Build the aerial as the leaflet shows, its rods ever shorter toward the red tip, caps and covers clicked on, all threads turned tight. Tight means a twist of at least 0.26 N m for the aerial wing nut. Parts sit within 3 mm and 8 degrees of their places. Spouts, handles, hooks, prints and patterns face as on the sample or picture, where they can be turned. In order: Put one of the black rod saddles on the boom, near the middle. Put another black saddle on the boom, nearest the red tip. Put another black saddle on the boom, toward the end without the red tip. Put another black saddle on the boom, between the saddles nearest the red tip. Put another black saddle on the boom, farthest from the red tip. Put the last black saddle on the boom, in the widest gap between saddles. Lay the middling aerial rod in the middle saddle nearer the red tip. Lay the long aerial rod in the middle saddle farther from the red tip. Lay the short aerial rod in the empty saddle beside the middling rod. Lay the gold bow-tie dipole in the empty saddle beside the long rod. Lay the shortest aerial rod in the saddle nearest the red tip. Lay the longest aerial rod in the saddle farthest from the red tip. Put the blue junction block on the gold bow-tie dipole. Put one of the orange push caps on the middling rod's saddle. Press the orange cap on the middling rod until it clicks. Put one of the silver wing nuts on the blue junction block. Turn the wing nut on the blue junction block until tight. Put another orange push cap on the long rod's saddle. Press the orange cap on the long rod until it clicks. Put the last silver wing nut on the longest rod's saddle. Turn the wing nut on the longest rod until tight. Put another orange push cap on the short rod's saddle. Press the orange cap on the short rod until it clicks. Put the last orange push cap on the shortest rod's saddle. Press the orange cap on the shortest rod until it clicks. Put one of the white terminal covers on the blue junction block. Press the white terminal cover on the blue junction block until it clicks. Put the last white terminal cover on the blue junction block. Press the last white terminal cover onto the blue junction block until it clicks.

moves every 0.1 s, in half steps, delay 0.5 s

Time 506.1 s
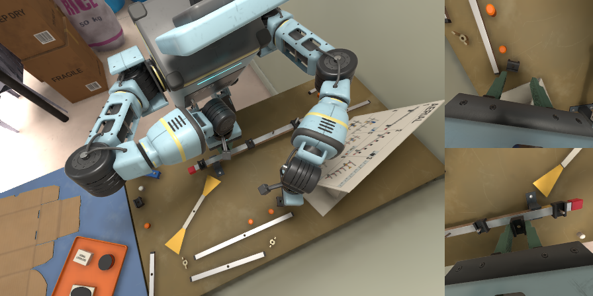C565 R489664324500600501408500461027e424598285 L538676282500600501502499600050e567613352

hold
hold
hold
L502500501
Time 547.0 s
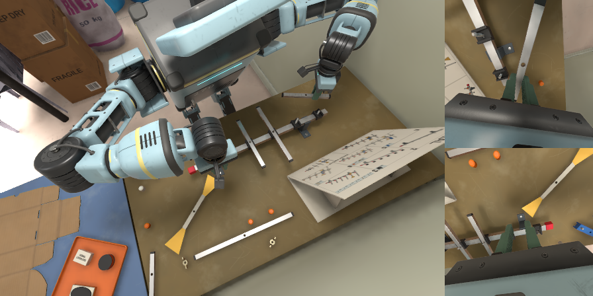C565 R481649297500600501408500461025e405595287 L573659371501600501518498598014e614606435

R421498448e443522526 L417490433499532502500e456472395
R442508460 L416494435499530502500
R460514473 L415496437500530500500
R480512486 L414498438500530500500
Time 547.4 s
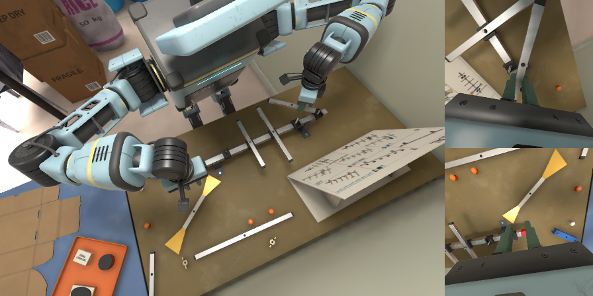C565 R459646283500600501408500460025e386599293 L554655353501600501542498591014e610597409

L413502440499530502500e434498413
L410506443499530502500e429498420
L409510445499530502500e424504423
R500500500 L408514447497530501500
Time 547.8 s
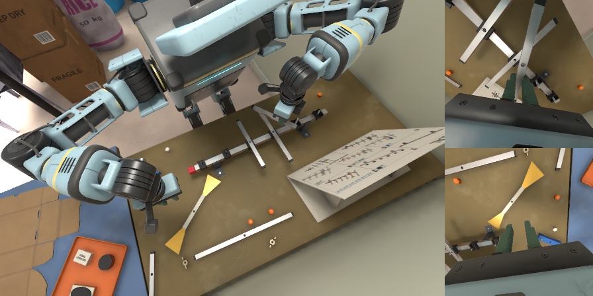C565 R448647275500600501408500460025e376604298 L537654341501600501560498580014e599592386

L410520450498530499500
L416526457500528500500
L422530461499526502500
L443530473499520502500
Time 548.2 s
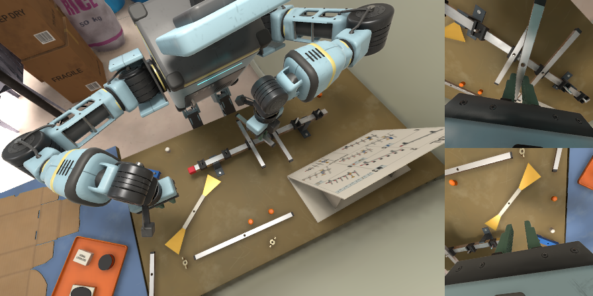C565 R448648275500600500408500460025e375604298 L518655328500600501577499564014e583592367

L464528485500514500500
L483518493500508500500
hold
hold
